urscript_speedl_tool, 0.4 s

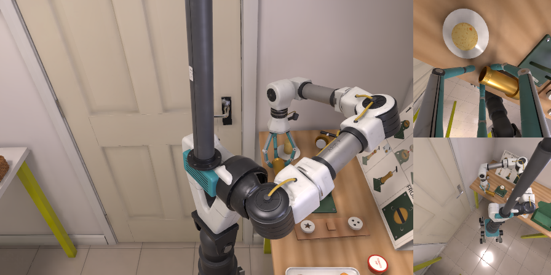R 206 959 956, 1 99 -17, 4 -17 -98, 47, tips 0 -26 199, 27 15 200, -28 17 201. Base. Camera 985, -5 65 76, 100 7 0

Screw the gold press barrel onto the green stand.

speedl(in_tool([0.001, 0.035, -0.159, 0.00, -0.01, 0.00]), a=5)
rq_move(209)
set_thumb([0.000, 0.000, 0.000])
set_index([-0.006, -0.003, -0.002])
set_middle([0.010, -0.006, -0.005])
set_base([0.000, 0.000, 0.000])
